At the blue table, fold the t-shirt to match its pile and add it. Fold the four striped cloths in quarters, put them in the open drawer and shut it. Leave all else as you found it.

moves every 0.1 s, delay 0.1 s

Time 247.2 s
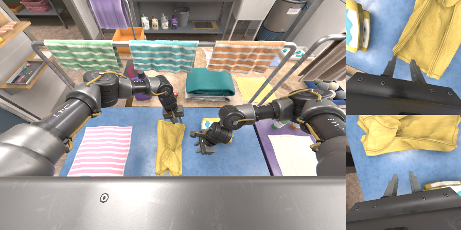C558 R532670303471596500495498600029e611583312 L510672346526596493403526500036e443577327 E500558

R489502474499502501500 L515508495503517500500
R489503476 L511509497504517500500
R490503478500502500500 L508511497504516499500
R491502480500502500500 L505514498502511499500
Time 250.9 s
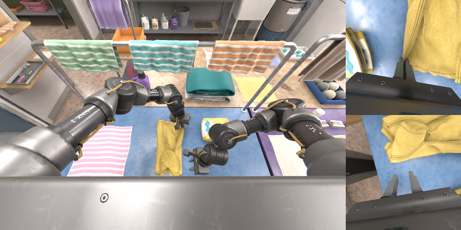C558 R523672284469595500501500600029e601593311 L518682343527596491409528531004e454581323 E500558

L492495503498493494500
L490497504499494494500
L488499504499494494500
L486501504499494494500
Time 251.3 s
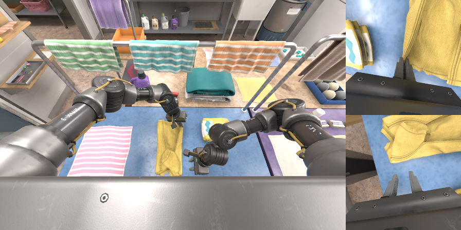C558 R524672284469595500501500600029e602593311 L515680345536593492410536522004e444582325 E500558

L486503504499494493500
L487503504499493493500
L489505502499493494500
L491506502499494494500
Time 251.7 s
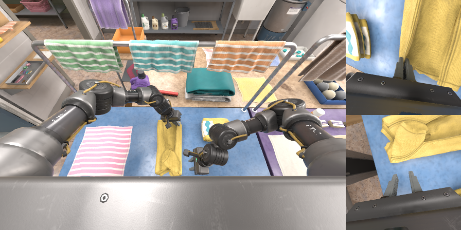C558 R524672284469595500501500600029e602593311 L510680346544589495412545514004e433585324 E500558

L493506501499494494500
L494505501499494494500
L497502501499496496500
hold
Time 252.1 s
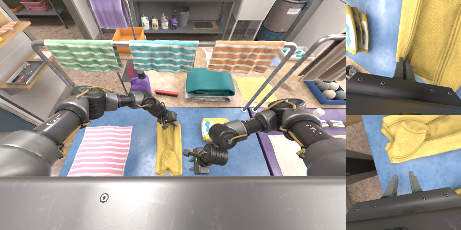C558 R523672284469595500501500600029e601593311 L506683347552585498415552505004e425589321 E500558

L500500500
hold
hold
L500500500500500500510
